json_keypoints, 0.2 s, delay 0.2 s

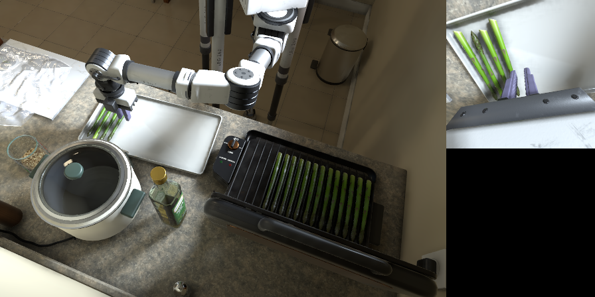R 386 -529 955, 0 0 -100, 50 87 0, 16. Base. Camera 1008 -377 1756, -47 14 -87, 24 97 3
{"arm": {"points": [386.1, -528.6, 1075.2, 377.2, -544.7, 955.3, 395.2, -513.3, 955.1]}, "base": [0.0, 0.0, 0.000]}

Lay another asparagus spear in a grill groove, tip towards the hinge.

{"arm": {"points": [372.2, -545.3, 1070.2, 363.2, -561.6, 950.3, 381.2, -530.2, 950.1]}, "base": [-0.2, 0.0, 0.000]}
